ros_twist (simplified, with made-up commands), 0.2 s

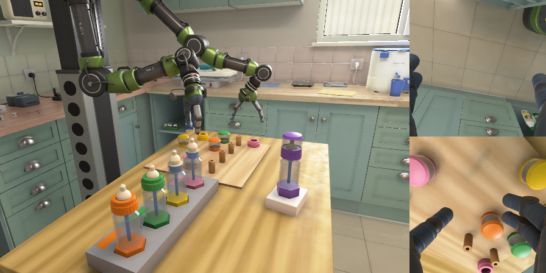R 463 -210 976, -1 0 -100, -55 84 0, 57, tips 0 -38 145, 12 37 146, -12 36 146. L 601 221 896, 0 0 -100, -100 0 0, 126, tips 0 75 145, 12 -74 147, -12 -74 147. Base. Camera 748 -1087 1262, -26 91 -33, 96 26 -2

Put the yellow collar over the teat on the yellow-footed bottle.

right_twist: {linear: {x: -0.019, y: 0.170, z: -0.050}, angular: {x: -0.04, y: 0.01, z: 0.69}}
right_gripper: {position: 0.058}
right_thumb: {thumb_x: 0.000, thumb_y: 0.000, thumb_z: 0.000}
right_index: {index_x: 0.000, index_y: 0.000, index_z: 0.000}
right_middle: {middle_x: 0.000, middle_y: 0.000, middle_z: 0.000}
left_twist: {linear: {x: 0.000, y: 0.000, z: 0.000}, angular: {x: 0.00, y: 0.00, z: 0.00}}
left_gripper: {position: 0.126}
left_thumb: {thumb_x: 0.000, thumb_y: 0.000, thumb_z: 0.000}
left_index: {index_x: 0.000, index_y: 0.000, index_z: 0.000}
left_middle: {middle_x: 0.000, middle_y: 0.000, middle_z: 0.000}
cmd_vel: {linear: {x: 0.000, y: 0.000}, angular: {z: 0.00}}
